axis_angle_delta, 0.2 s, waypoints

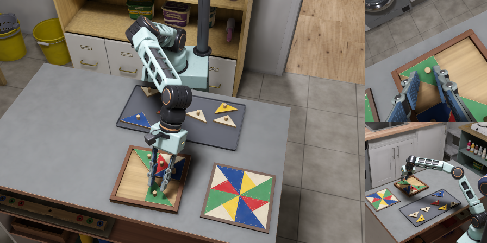R 753 30 75, 45 -18 -87, -37 -93 0, 29. Camera 1375 163 1074, -66 -6 -75, -8 100 -1

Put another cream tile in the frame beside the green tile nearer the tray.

position: -3.6 2.3 1.0; rotation: 0.00 0.04 1.00 7.9
